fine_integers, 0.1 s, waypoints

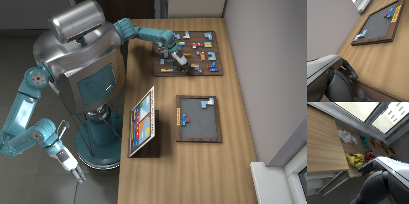R 473 -330 230, 0 0 -100, 100 0 0, 96, tips 15 -12 123, 21 106 124, 4 106 125. L 253 474 44, 1 0 -100, -97 -26 -1, 17, tips 17 -25 106, 17 -69 108, 6 -44 74. Base. Camera 1015 -354 1299, -45 36 -82, 65 76 -2
47350,-32955,23028,-22207,-22219,-10,9600,1501,-1200,12308,2122,10562,12426,404,10632,12533,25336,47419,4417,-24917,19067,-54,1666,1708,-2474,10617,1719,-6917,10751,636,-4363,7389,0,0,0

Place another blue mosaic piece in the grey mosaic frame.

47373,-32964,23068,-22215,-22221,10,9600,1500,-1198,12309,2123,10560,12426,403,10630,12534,21275,49268,4347,-26051,17603,68,1694,1702,-2484,10608,1752,-6971,10838,637,-4364,7400,13,-8,-10
